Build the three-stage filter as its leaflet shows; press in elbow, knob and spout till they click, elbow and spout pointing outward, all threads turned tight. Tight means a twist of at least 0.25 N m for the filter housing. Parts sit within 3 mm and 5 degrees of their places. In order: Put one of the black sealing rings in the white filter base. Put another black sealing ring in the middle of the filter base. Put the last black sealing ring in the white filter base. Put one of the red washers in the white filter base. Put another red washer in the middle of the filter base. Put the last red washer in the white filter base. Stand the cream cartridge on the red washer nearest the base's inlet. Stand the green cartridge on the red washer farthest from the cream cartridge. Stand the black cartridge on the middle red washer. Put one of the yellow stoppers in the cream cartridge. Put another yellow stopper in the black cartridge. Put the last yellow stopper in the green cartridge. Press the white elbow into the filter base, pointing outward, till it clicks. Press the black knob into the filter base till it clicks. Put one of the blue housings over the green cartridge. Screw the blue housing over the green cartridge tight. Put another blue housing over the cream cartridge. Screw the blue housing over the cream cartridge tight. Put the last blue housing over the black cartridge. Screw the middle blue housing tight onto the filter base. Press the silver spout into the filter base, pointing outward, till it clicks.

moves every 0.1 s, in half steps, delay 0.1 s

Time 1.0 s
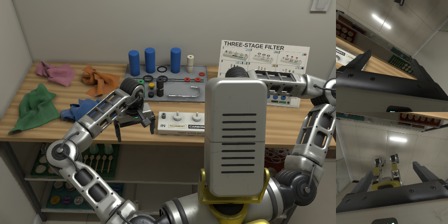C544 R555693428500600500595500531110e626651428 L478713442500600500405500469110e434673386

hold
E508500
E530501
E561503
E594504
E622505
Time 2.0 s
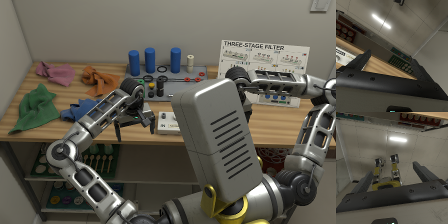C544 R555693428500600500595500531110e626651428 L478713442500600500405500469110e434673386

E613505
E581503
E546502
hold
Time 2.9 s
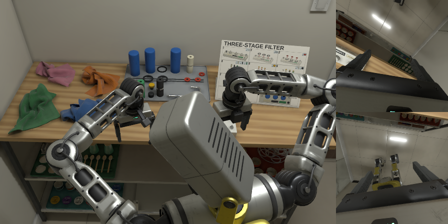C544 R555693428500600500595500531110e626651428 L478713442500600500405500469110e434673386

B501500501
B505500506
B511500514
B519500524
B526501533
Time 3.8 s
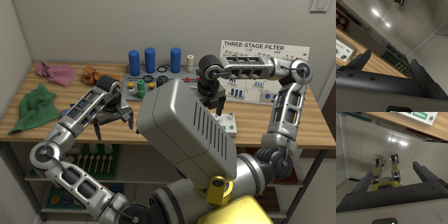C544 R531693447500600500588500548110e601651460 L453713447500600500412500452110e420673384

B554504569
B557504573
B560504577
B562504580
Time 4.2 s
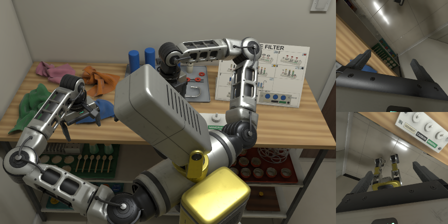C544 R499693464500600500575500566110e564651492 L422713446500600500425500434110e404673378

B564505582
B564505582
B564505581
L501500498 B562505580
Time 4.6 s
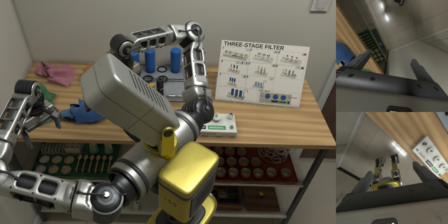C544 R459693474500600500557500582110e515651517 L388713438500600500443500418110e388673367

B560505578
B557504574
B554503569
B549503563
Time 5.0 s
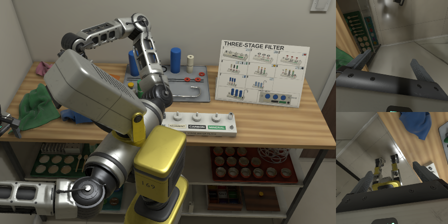C544 R421693474500600500537500593110e467651528 L361713423500600500463500407110e376673354

B544502556
B539502549
L502500501 B533501542
R502500501 B526501534
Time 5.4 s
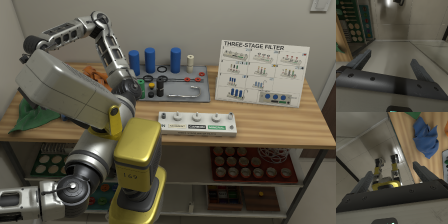C544 R396693469500600500522500597110e432651530 L344714410500600500478500403110e369673344

B519500525
B511500515
L503498503 B504500506
B501500499
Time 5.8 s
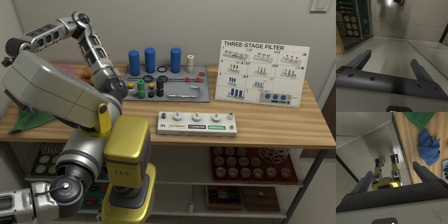C544 R388693467500600500517500598110e421651530 L339714405500600500483500401110e368673341

L501498501 B500500494
B500500490
B500500487
R501500501 B500500483
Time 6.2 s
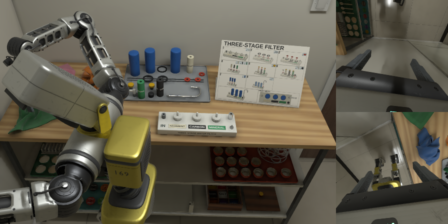C544 R389693469500600500520500598110e424651531 L339713409500600500480500402110e366673343

B500500479
B501500475
B501500471
L499500502 B500500467
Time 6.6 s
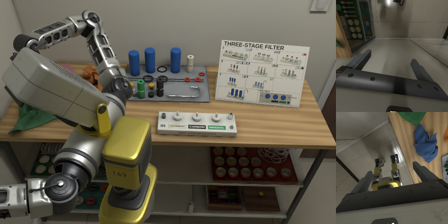C544 R393693474500600500527500596110e433651533 L338713418500600500473500404110e360673351

B500500464
B500500460
B500500457
B500500453
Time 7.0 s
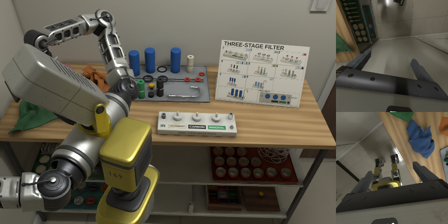C544 R400693481500600500538500592110e447651535 L339713432500600500462500408110e353673363

R502500501 B500500450
B500500447
B500500444
L502500501 B500500440
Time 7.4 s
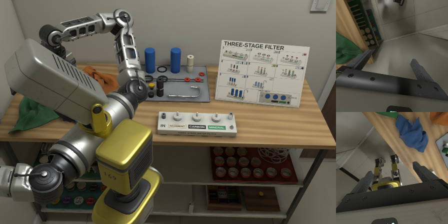C544 R411693490500600500552500585110e465651536 L343713451500600500448500415110e345673380

B500500437
B500500435
B500500433
B500500430
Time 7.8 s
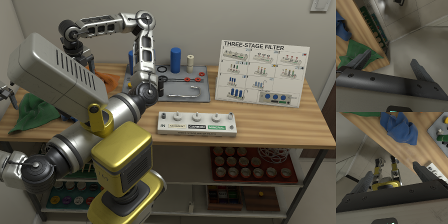C544 R426693497500600500568500573110e488651532 L351713472500600500432500427110e340673403

B500500427
B500500425
B500500423
B500500421
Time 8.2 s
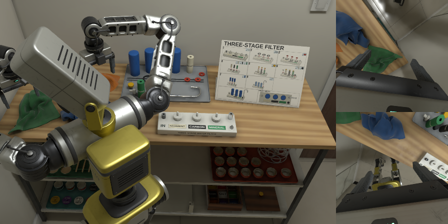C544 R444693503500600500583500556110e513651522 L366713495500600500417500444110e340673429

B500500420
B500500418
B500500416
L500500502 B500500415
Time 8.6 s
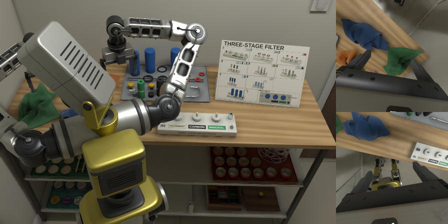C544 R465693503500600500594500534110e536651506 L388713515500600500406500466110e346673458

R502500499 B500500414
B500500413
B500500413
B500500412
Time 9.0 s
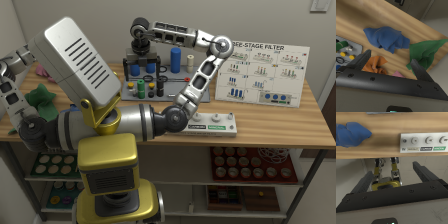C544 R487693498500600500600500509110e557652482 L415713530500600500400500491110e360673486

B500500412
B500500411
B500500411
B500500411
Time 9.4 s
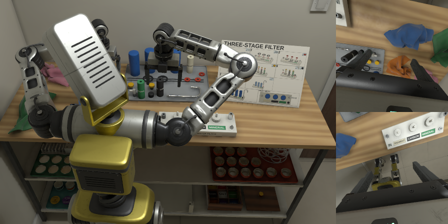C544 R508693488500600500598500482110e570652454 L446713538500600500402500518110e382673509

B500500412
B500500413
B500500413
B500500414
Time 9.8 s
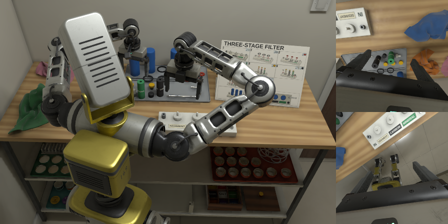C544 R524693472500600500590500457110e575652423 L478713536500600500410500543110e408673526

B500500415
B500500416
B500500417
B500500419
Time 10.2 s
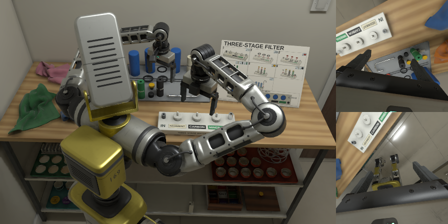C544 R536693454500600500577500436110e573652394 L507713527500600500423500564110e437673535

B500500421
B500500422
L498500500 B500500424
B500500427
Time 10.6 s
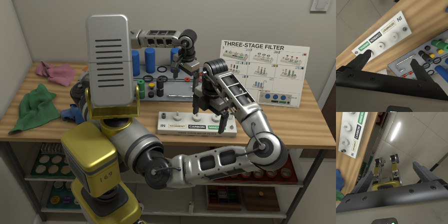C544 R542693435500600500559500420110e564652367 L531713513500600500440500580110e465673537

B500500429
B500500431
B500500434
B500500437
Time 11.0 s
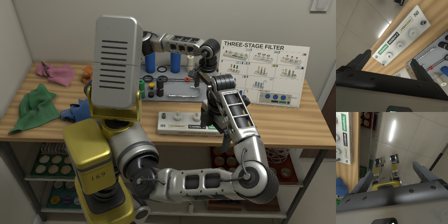C544 R543693417500600500542500409110e551652347 L549713496500600500458500591110e489673533

B500500440
B500500443
R501500502 B500500446
B500500449
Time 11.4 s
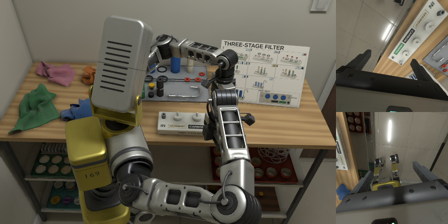C544 R542693402500600500525500403110e537652332 L561713479500600500475500597110e509673526

B500500452
B500500455
B500500459
B500500463
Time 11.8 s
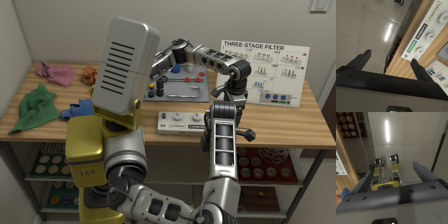C544 R539693391500600500512500401110e525651322 L568713464500600500488500599110e523673518

L499500503 B500500466
B500500469
B500500474
B500500478
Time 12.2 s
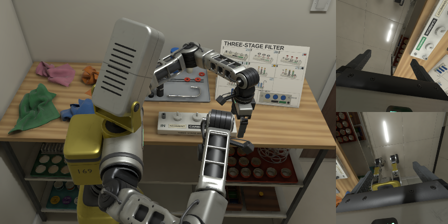C544 R536693384500600500502500400110e516651316 L572713454500600500497500600110e532673512

B500500481
B500500485
R500500503 B500500489
B500500493
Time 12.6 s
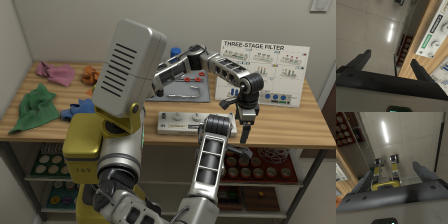C544 R534693380500600500498500400110e511651313 L574713448500600500502500600110e536673508

hold
hold
hold
L500480500500500500460
L500458500
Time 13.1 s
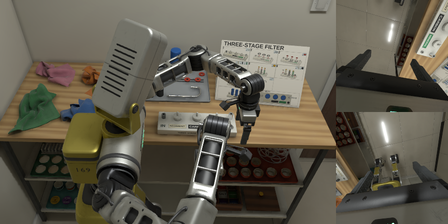C544 R534693380500600500497500400110e511651313 L574713448500600500503500600110e536673507

L500434500e492452489
L500420500e485436486
L500426500e484438485
L499448498e485452486
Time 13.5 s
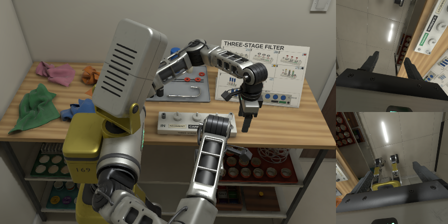C544 R534693380500600500497500400110e511651313 L574698448500600500503500600070e534661505

L500474500e490472493
Le496492498
L500500500
L500500500
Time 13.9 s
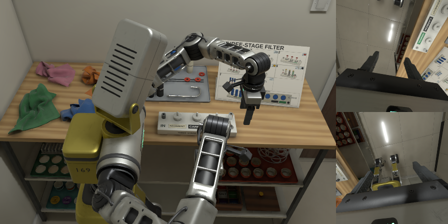C544 R534693380500600500497500400110e510652313 L574693448500600500503500600070e532658504

hold
L501502504
L504506509497498502500
L509514518494496505500
L511520529491492504500
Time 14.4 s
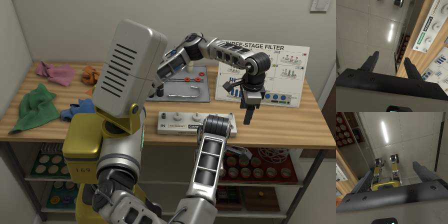C544 R534693380500600500497500400110e510651313 L574694449499600499502501600070e532659505

L514528539489490506500
L517536550486488508500
L518546561483484508500
L517552572482480509500
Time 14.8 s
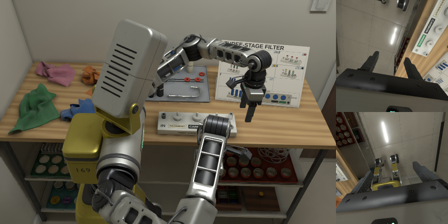C544 R534693380500600500497500400110e510651313 L578701458494599489493511599070e530666514

L512560583482478509500
L509568593482476509500
L502576603482474509500
L492582613484470509500
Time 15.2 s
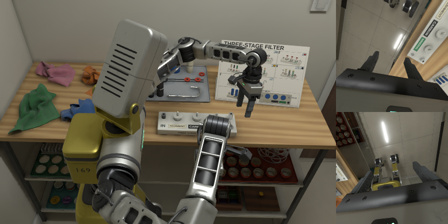C544 R534693380500600500497500400110e510652313 L580715477491596474476523594070e522678528

L479588623486466508500
L466590632488464507500
L452590640490462507500
L437586644495462506500
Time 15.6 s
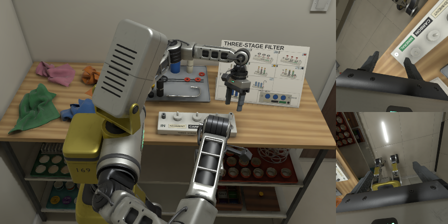C544 R534693380500600500497500400110e510652313 L575734504494592462451531582070e505687540

L420582644499462506500
L406574645502462506500
L390564644508462507500
L379552640510462507500
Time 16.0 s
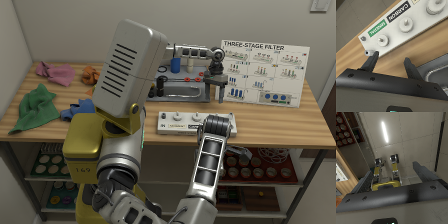C544 R534693380500600500497500400110e510652313 L557751536501592460429529564070e482690547

L370538634515464506500e396482505
Re500494500 L366524628518468507500e406468498
L364510616518470507500e413462490
L366498605520472507500e422458486
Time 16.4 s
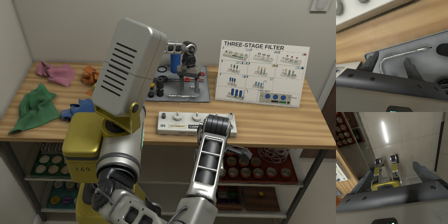C544 R534693380500600500497500400110e510651313 L528758564505596471413519546070e462685547

L372486593520476507500
L378476581520478507500
L389472568519482508500e449462478
L402470556518486507500e459460478
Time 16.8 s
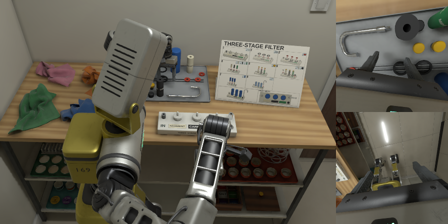C544 R534693380500600500497500400110e510651313 L501755583505599487405509531070e448676543

L417470546516488505500e467462479
L432472536514490505500e474470482
L449478525509492506500e486478488
L468484517506494505500
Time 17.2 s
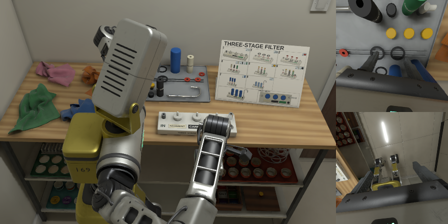C544 R534693380500600500497500400110e510651313 L484748592501600498403502524070e442670539

L484490509
hold
hold
hold
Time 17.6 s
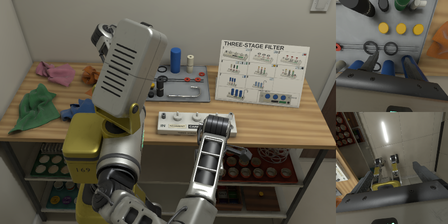C544 R534693380500600500497500400110e510651313 L481747594500600500402500522070e442669538

hold
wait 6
L503502498502492499500
L506504498502484499500
L504506499500476500500
